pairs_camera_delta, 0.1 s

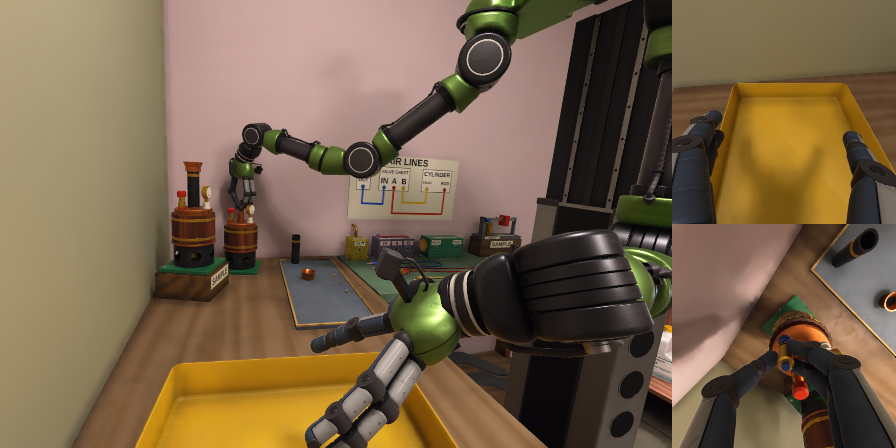R -316 -66 1096, -6 98 18, 86 15 -50, 8, tips 0 -14 146, 12 11 147, -12 10 147. L -10 156 326, -85 53 1, -9 -15 98, 126, tips 0 75 145, 12 -74 147, -12 -74 147. Base. Camera 361, 6 -98 -18

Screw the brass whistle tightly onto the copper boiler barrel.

R: position x=-1 y=+5 z=+1 rotation rx=-0.9 ry=+13.9 rz=+2.4 grip=-8 thumb thumb_x=+0 thumb_y=+26 thumb_z=-15 index index_x=+0 index_y=-22 index_z=-10 middle middle_x=+0 middle_y=-18 middle_z=-10 | L: position x=+0 y=+0 z=+0 | base forward=+0 left=+0 turn_left=+0.0
